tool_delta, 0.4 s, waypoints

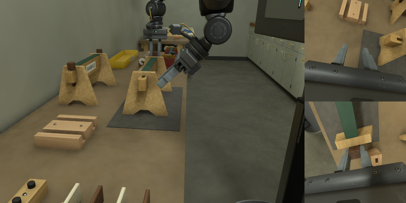R 13 216 1229, -2 100 -6, -99 -1 11, 25. L 29 207 721, -70 71 9, 13 0 99, 40. Camera 395, 0 35 94, 100 0 0

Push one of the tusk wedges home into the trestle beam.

R497499515501499499475 L500501501500500500500
